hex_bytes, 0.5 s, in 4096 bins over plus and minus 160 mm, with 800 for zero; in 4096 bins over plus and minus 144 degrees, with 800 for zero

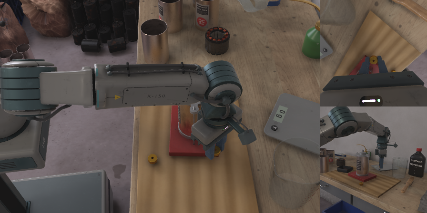R 82 755 500, 0 100 0, -76 0 -65, 23. Camera 868, -5 76 65, 100 6 0

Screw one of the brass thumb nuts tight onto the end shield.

4F075B3CD8007FF6D4D72
